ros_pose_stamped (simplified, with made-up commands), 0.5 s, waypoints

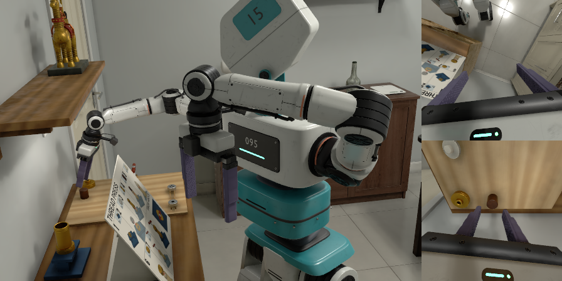R 377 -737 88, 26 -22 -94, 65 76 0, 56. L 411 159 359, 0 0 -100, 0 100 0, 128. Base. Camera 892 840 810, -55 -76 -35, -80 60 -6
right_pose: {position: {x: 0.3770, y: -0.7370, z: 0.0877}, orientation: {x: 0.343, y: 0.923, z: -0.059, w: 0.163}}
right_gripper: {position: 0.0557}
left_pose: {position: {x: 0.4107, y: 0.1592, z: 0.3588}, orientation: {x: 0.001, y: -1.000, z: 0.001, w: 0.000}}
left_gripper: {position: 0.1280}
base: {forward: 0.0000, left: 0.0000, turn_left: 0.000}

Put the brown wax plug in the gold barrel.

right_pose: {position: {x: 0.3771, y: -0.7369, z: 0.0505}, orientation: {x: 0.343, y: 0.923, z: -0.059, w: 0.163}}
left_pose: {position: {x: 0.4108, y: 0.1592, z: 0.3588}, orientation: {x: 0.001, y: -1.000, z: 0.001, w: 0.000}}
base: {forward: -0.0002, left: 0.0000, turn_left: 0.000}
